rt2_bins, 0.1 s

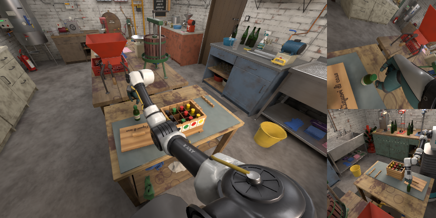R 679 -248 179, -1 0 -100, 94 35 -1, 19, tips 15 23 124, 15 71 125, 6 44 74, -10 40 66, -22 39 60. Base. Head -35 40. Camera 78 -51 664, 60 -43 -67, -57 -82 2

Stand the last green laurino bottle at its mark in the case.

0 128 128 127 128 128 128 205 128 128 128 128 128 128 128 128 128 128 128 128 128 128 128 128 128 128 128 128
